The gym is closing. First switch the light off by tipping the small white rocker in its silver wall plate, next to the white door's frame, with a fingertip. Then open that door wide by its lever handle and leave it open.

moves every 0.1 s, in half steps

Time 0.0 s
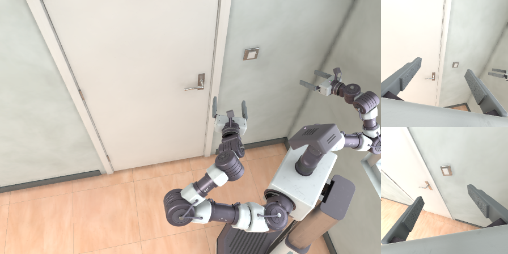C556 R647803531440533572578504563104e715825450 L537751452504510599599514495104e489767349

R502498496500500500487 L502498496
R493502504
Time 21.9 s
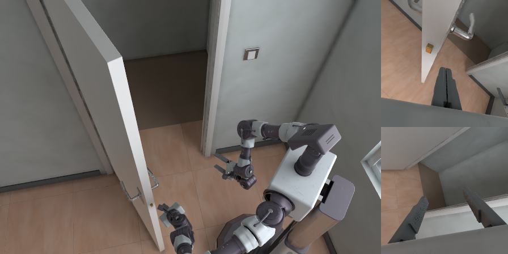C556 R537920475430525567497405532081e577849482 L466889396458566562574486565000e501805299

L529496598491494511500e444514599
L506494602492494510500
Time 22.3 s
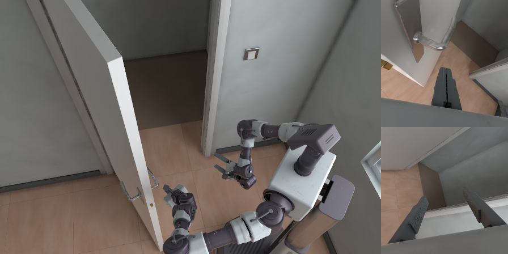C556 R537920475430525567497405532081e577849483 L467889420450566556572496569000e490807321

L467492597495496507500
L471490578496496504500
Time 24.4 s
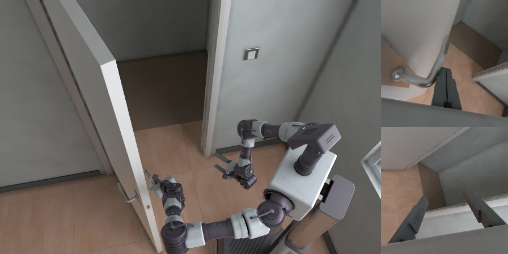C556 R537920475430525567497405532081e577849483 L453888427451567556576500565000e487804332

L439498447500510500500
L429498443500512500500e507488466
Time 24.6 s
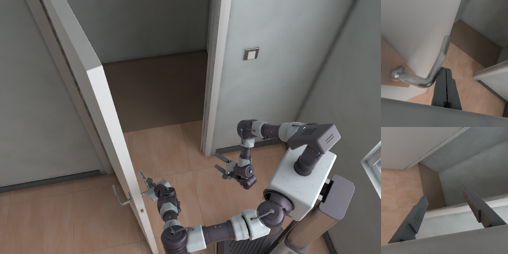C556 R537920475430525567497405532081e577849483 L447888422454567558578500563000e488804327

L425498441500514500500
L423496445499512501500
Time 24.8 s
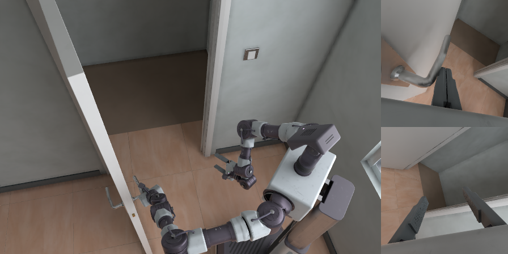C556 R537920475430525567497405532081e577849483 L439888416457567560581500558000e489802324

L427496450497512500500
L434498457499512499500
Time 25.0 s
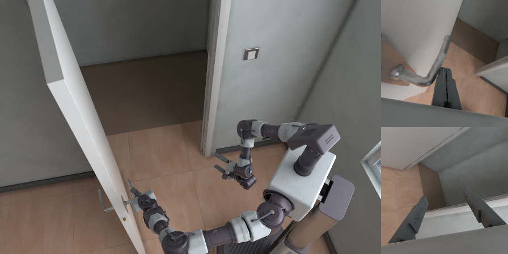C556 R537920475430525567497405532081e577849483 L433888412459567561583500556000e489802323

L438498462500510500500
L445498469499510501500
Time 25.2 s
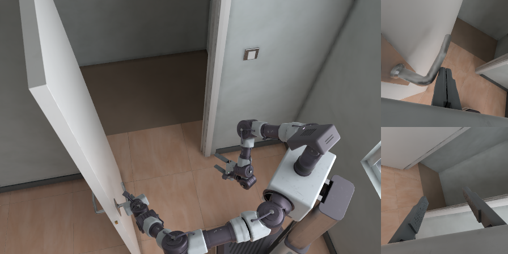C556 R537920475430525567497405532081e577849483 L425888407462568563585499552000e489803324

L448496472499510501500
L454496477500508500500
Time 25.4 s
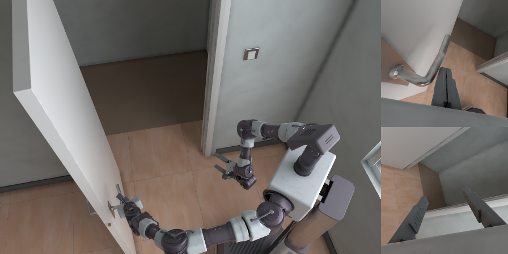C556 R537920475430525567497405532081e577849483 L418888403465568564588500548000e488804326

L460498480500506500500
L467498484499506501500
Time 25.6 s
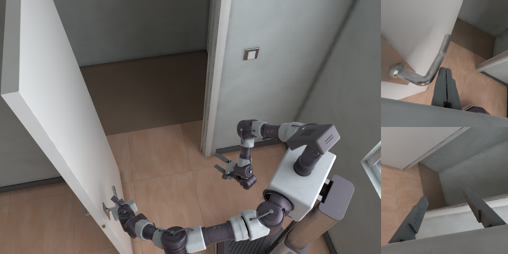C556 R537920475430525567497405532081e577849483 L413888401467568565589499545000e488806329

L471496486499504501500
L475496487500504500500
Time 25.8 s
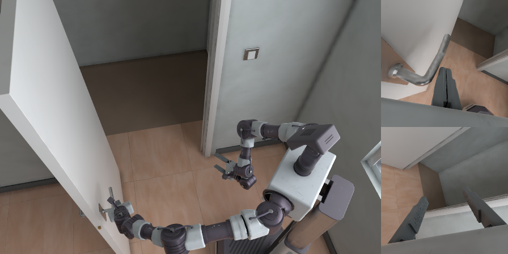C556 R537920475430525567497405532081e577849483 L409888400468568566590500544000e487807332

L482498492
L490498495
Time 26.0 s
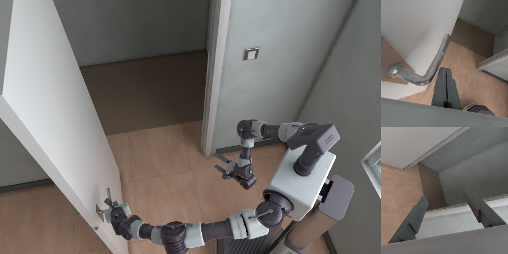C556 R537920475430525567497405532081e577849483 L407888398469568566591500543000e487809335

L501498499499500501500
hold
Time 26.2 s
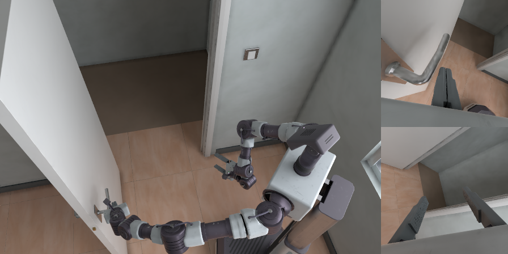C556 R537920475430525567497405532081e577849483 L406888398469568566591500542000e487809335

hold
hold
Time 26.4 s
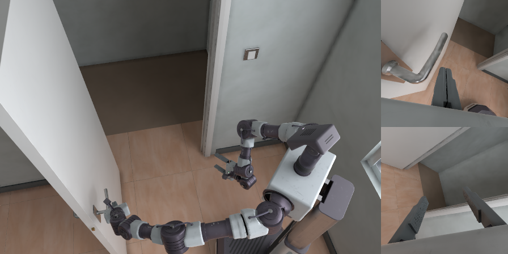C556 R537920475430525567497405532081e577849483 L407888398469568566591500542000e487809335

hold
hold
L506496500
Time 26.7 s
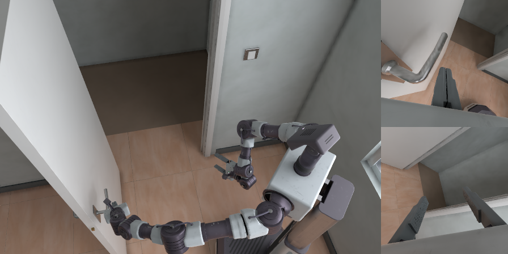C556 R537920475430525567497405532081e577849483 L406888398469568566591500542000e487809335

L506494500
hold
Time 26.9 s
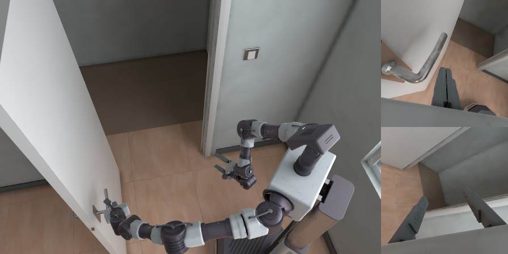C556 R537920475430525567497405532081e577849483 L407888398469568566591500543000e487809335

hold
hold
L519488497500500500510
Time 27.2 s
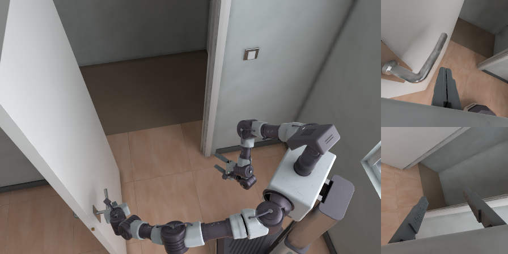C556 R537920475430525567497405532081e577849483 L407888398469568566591500543000e487809335

L535478488500500500531
L552464474
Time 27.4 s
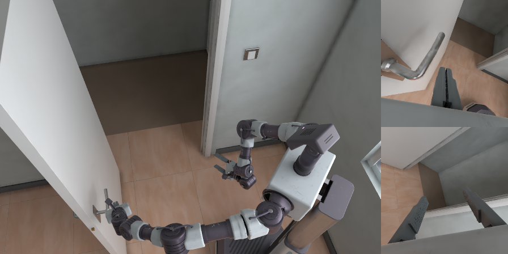C556 R537920475430525567497405532081e577849483 L409886397469568566590500543004e488806330

L564454464500500500540
L564446458500500500540
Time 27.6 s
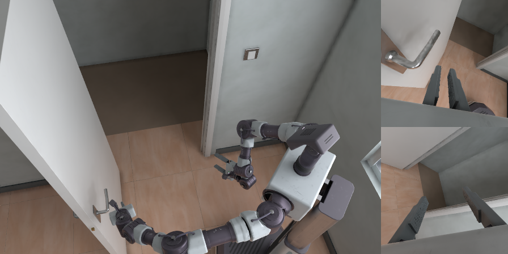C556 R537920475430525567497405532081e577849483 L416882394468568566590500543021e490800320

L556444457500502500540
L543452464500502497540
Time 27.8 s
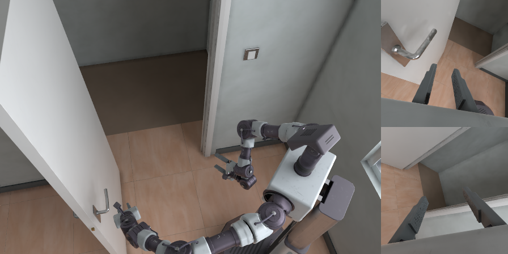C556 R537920475430525567497405531081e577849483 L420877390468568566590501543035e493796312

L530466473
L516482485500500500500
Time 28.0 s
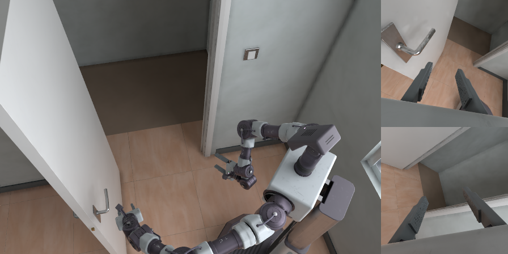C556 R537920475430525567497405532081e577849483 L425872386469568566591500542057e496794307

L507492496
hold
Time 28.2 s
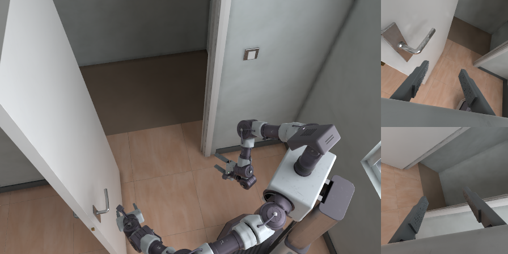C556 R537920475430525567497405532081e577849483 L425871385469568566590500543070e496794306

hold
hold
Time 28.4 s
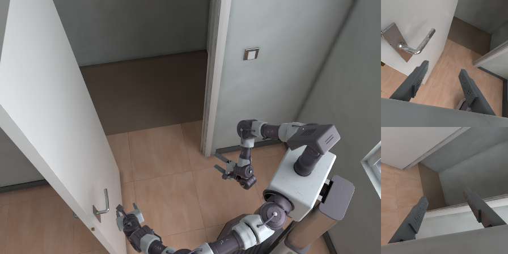C556 R537920475430525567497405532081e577849483 L425871385469568566590500543070e496794306

hold
hold
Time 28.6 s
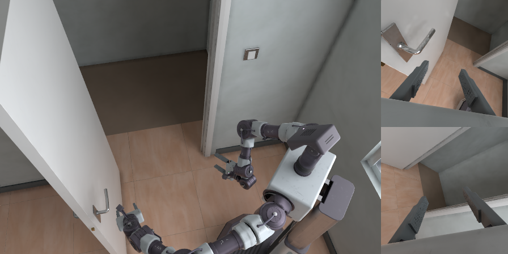C556 R537920475430525567497405532081e577849483 L425871385469568566590500543070e496794306

hold
hold
